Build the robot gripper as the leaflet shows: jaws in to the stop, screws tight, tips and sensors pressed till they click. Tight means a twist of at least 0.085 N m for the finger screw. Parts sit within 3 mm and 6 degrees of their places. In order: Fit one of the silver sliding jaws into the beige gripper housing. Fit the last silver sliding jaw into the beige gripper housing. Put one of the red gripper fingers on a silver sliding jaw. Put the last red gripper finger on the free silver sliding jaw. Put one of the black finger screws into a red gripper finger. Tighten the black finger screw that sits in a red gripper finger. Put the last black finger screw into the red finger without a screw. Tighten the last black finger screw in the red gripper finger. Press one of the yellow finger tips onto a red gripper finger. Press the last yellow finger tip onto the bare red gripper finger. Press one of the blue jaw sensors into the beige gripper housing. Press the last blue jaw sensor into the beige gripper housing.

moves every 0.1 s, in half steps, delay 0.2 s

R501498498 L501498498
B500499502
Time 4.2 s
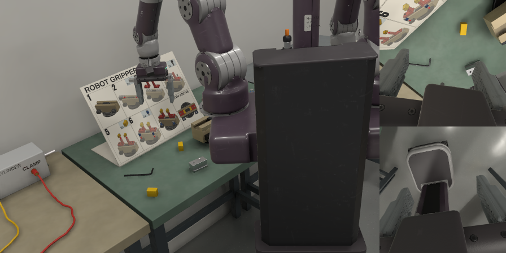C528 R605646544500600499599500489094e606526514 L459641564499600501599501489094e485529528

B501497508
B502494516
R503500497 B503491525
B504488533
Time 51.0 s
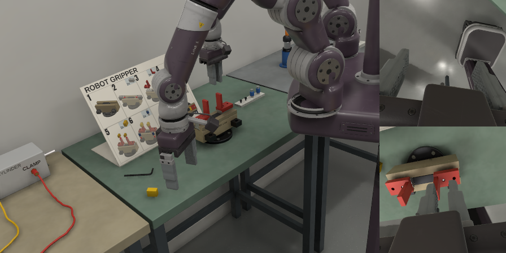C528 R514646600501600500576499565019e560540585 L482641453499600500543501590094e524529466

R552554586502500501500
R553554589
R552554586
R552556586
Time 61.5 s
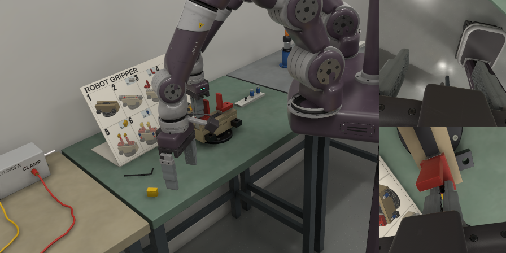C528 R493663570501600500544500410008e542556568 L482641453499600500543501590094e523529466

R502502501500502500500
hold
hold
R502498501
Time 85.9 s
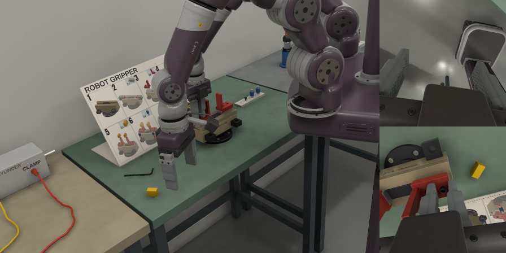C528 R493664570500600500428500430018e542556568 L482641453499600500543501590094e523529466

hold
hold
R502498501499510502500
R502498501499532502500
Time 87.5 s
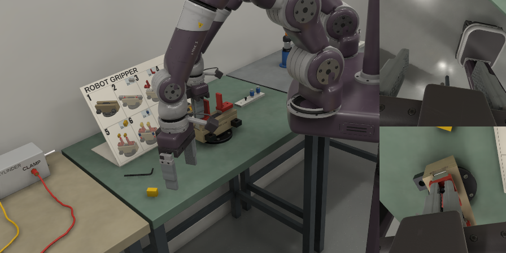C528 R493664570500600501469499595008e542556568 L482641453499600500543501590094e523529466

R504500502498618499500
R504500500500616500500
R504500500500618500500
R504500502499618502500
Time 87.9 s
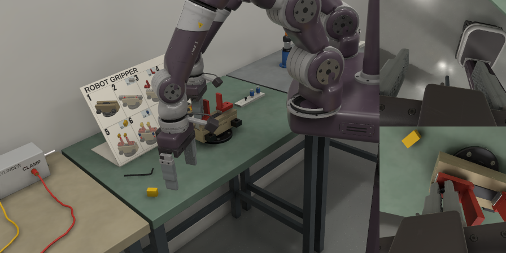C528 R493664570500600501553499585008e542556568 L482641453499600500543501590094e523529466

R502500501497618501500
R502500501498618499500
R503500499500616500500
R503500499499616502500
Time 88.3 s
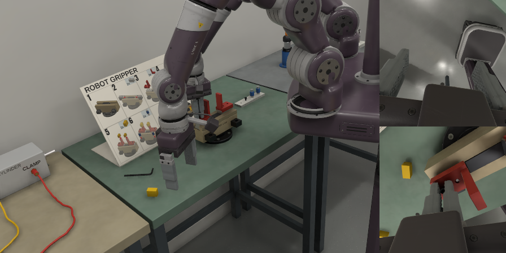C528 R493664570501600500599499513008e541556568 L482641453499600500543501590094e523529466

R502500501499616502500
R502500501497616501500
R502500501500610500500
R502500501500586500500
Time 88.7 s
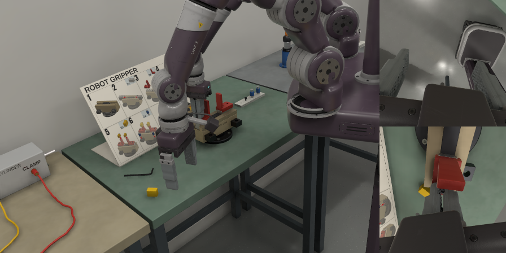C528 R493664570500600500574499433008e542556568 L482641453499600500543501590094e523529466

R503500499499558502500
R503500499499528502500
hold
hold
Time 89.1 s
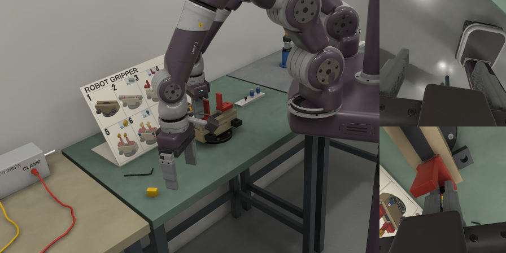C528 R493664570500600500537500407008e542556568 L482641453499600500543501590094e523529466

R502498501500500500500
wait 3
R502498501500500500515
R502498501500500500509
hold
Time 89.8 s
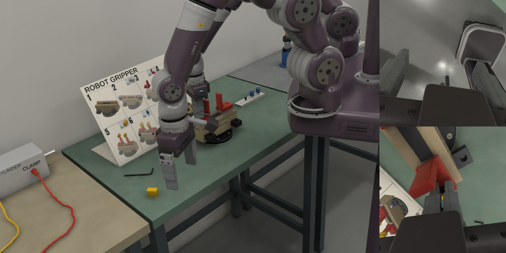C528 R493664570500600500536500407008e542556568 L482641453499600500543501590094e523529466

R502498501499484502500
R504500500500460500500
R504500500500430500500
R502500501500402500500
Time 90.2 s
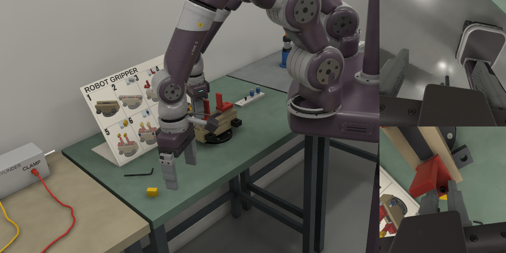C528 R493664570500600500543500410017e542556568 L482641453499600500543501590094e523529466

R502498501500388500500
R504498502500384500500
R504498502500382500500
R504498502500382500500
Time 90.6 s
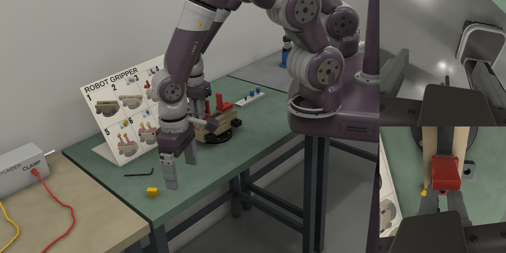C528 R493664570501600500592499461017e542556568 L482641453499600500543501590094e523529466

R502498501502382501500
R502498501502382501500
R502498501500382500500
R504498502500382500500
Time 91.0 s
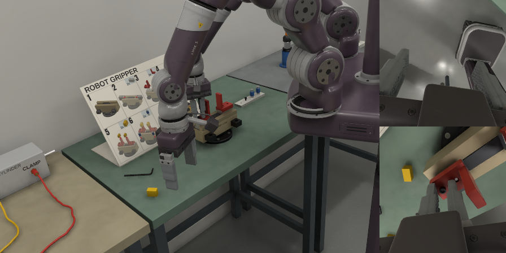C528 R493664570500600500589500546017e542556568 L482641453499600500543501590094e523529466

R504500502500382500500
R502498501502382501500
R502498501502384501500
R502498501501384498500
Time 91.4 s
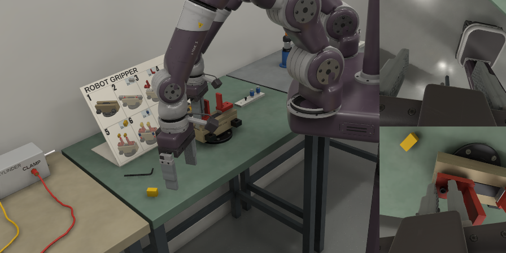C528 R493664570500600500532500595017e542556568 L482641453499600500543501590094e523529466

R502498501501384498500
R502498501502384501500
R504500502502382501500
R504498502500382500500
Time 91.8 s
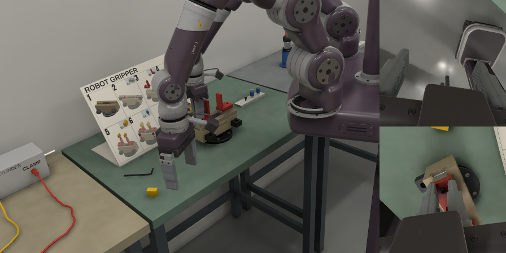C528 R493664570500600500440500580017e542556568 L482641453499600500543501590094e523529466

R502498501500382500500
R502498501500382500500
R502498501502382501500
R504498502502384501500
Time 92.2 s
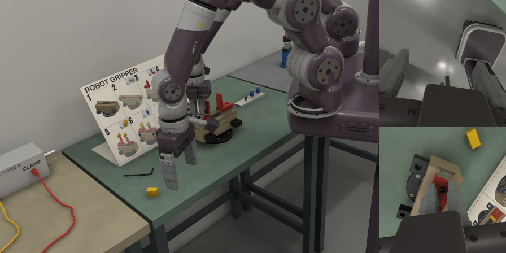C528 R493664570500600500400500504017e541556568 L482641453499600500543501590094e523529466

R504498500500398500500
R502498501500422500483
R502498501500452500500
R504498502500480500500
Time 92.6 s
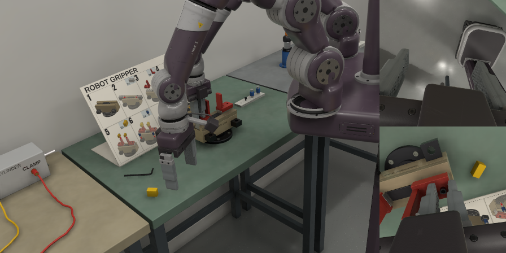C528 R493664570500600500427500432017e541556568 L482641453499600500543501590094e523529466

hold
hold
R504498502499514502500
R504498502499536502500
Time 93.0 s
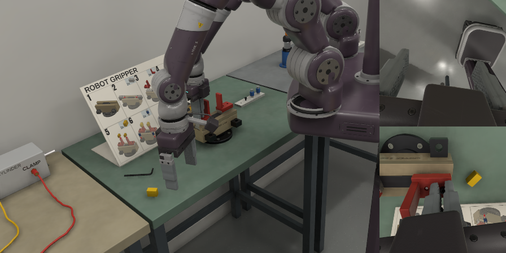C528 R493664570500600500438500422009e542556568 L482641453499600500543501590094e523529466

R502498501500564500500
R502500501500590500500
R502500501500602500500
R502500501497608501500
